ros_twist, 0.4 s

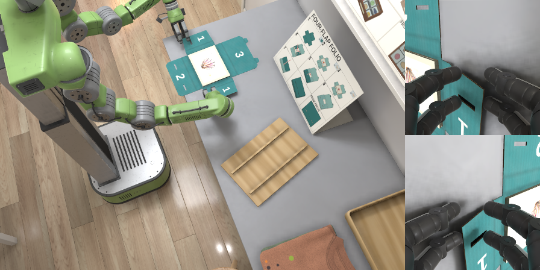R 515 -185 29, 3 60 -80, 4 79 61, 23, tips 18 -20 147, 18 20 146, -18 20 147, -18 -20 147. L 519 177 27, 2 -60 -80, -2 80 -60, 23, tips 18 19 147, 18 -19 146, -18 -20 147, -18 20 147. Base. Camera 263 -984 1538, 9 40 -91, 93 -37 -7

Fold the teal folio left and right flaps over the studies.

right_twist: {linear: {x: 0.001, y: 0.055, z: 0.027}, angular: {x: 0.08, y: -0.01, z: 0.00}}
right_gripper: {position: 0.023}
right_thumb: {thumb_x: 0.000, thumb_y: 0.000, thumb_z: 0.000}
right_index: {index_x: 0.000, index_y: 0.000, index_z: 0.000}
right_middle: {middle_x: 0.000, middle_y: 0.000, middle_z: 0.000}
right_ring: {ring_x: 0.000, ring_y: 0.000, ring_z: 0.000}
left_twist: {linear: {x: 0.000, y: -0.039, z: 0.027}, angular: {x: -0.07, y: 0.01, z: 0.00}}
left_gripper: {position: 0.022}
left_thumb: {thumb_x: 0.000, thumb_y: 0.000, thumb_z: 0.000}
left_index: {index_x: 0.000, index_y: 0.000, index_z: 0.000}
left_middle: {middle_x: 0.000, middle_y: 0.000, middle_z: 0.000}
left_ring: {ring_x: 0.000, ring_y: 0.000, ring_z: 0.000}
cmd_vel: {linear: {x: 0.000, y: 0.000}, angular: {z: 0.000}}
